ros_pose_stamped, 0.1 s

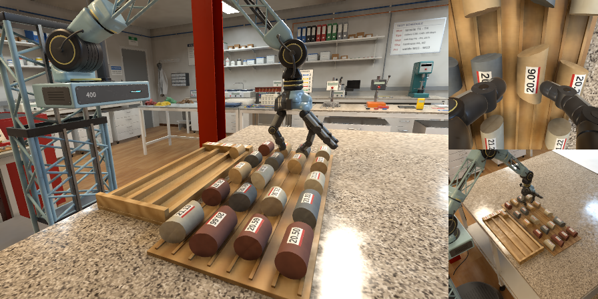R 802 170 92, 4 0 -100, 100 -1 4, 43, tips 0 -34 176, 30 123 159, 0 32 178, -30 123 159. Base. Camera 931 -636 301, -41 87 -27, 91 42 -3
pose: {position: {x: 0.8016, y: 0.1698, z: 0.0918}, orientation: {x: 0.710, y: 0.704, z: 0.014, w: 0.015}}
gripper: {position: 0.0428}
thumb: {thumb_x: 0.0000, thumb_y: -0.0343, thumb_z: 0.1760}
index: {index_x: 0.0303, index_y: 0.1229, index_z: 0.1586}
middle: {middle_x: 0.0000, middle_y: 0.0319, middle_z: 0.1780}
ring: {ring_x: -0.0303, ring_y: 0.1228, ring_z: 0.1587}
base: {forward: 0.0000, left: 0.0000, turn_left: 0.000}

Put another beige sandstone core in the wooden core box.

pose: {position: {x: 0.8172, y: 0.1659, z: 0.0898}, orientation: {x: 0.710, y: 0.703, z: 0.017, w: 0.018}}
gripper: {position: 0.0427}
thumb: {thumb_x: 0.0000, thumb_y: -0.0342, thumb_z: 0.1761}
index: {index_x: 0.0303, index_y: 0.1263, index_z: 0.1552}
middle: {middle_x: 0.0000, middle_y: 0.0314, middle_z: 0.1780}
ring: {ring_x: -0.0303, ring_y: 0.1264, ring_z: 0.1552}
base: {forward: 0.0001, left: 0.0000, turn_left: 0.000}
